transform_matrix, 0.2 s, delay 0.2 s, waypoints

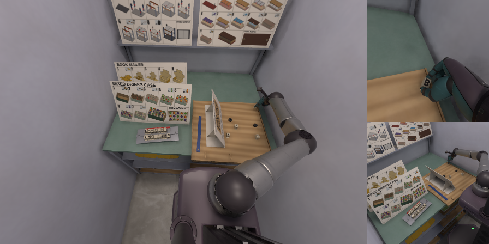R 698 -376 52, 12 24 -96, 75 -65 -7, 8, tips 15 31 124, 15 64 125, 7 43 67, -10 40 59, -21 40 54. Base. Head 3 57. Camera 13 154 842, 54 3 -84, 5 -100 0
matrix: 0.645 0.755 0.117 0.698 0.719 -0.652 0.240 -0.376 0.257 -0.071 -0.964 0.052; gripper: 0.008; thumb: 0.015 0.031 0.124; index: 0.015 0.064 0.125; middle: 0.007 0.043 0.067; ring: -0.010 0.040 0.059; little: -0.021 0.040 0.054
base: 0.000 0.000 0.000
head: 0.048 1.001

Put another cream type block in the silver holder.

matrix: 0.645 0.755 0.115 0.698 0.720 -0.651 0.241 -0.376 0.257 -0.072 -0.964 0.076; gripper: 0.000; thumb: 0.017 0.048 0.118; index: 0.017 0.048 0.120; middle: 0.007 0.043 0.064; ring: -0.010 0.040 0.058; little: -0.021 0.041 0.052
